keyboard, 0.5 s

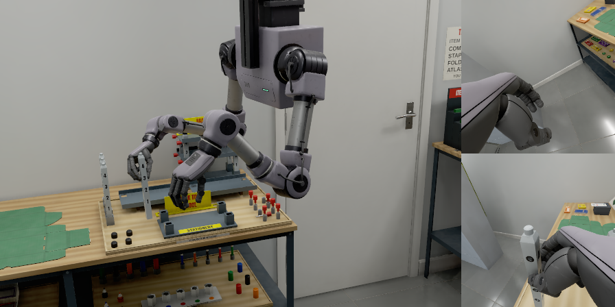R -340 657 1805, 25 75 -61, -93 0 -37, 13, tips 15 33 124, 22 60 125, 5 61 125, -12 43 56, -28 40 51. L -132 553 1315, 0 100 0, 88 0 47, 38, tips 15 -21 124, 23 -73 125, 5 -73 125, -13 -74 122, -34 -74 109. Base. Camera 1738, -1 31 95, 100 4 0

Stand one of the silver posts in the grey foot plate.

R> d19 r1 s7 e1 x13
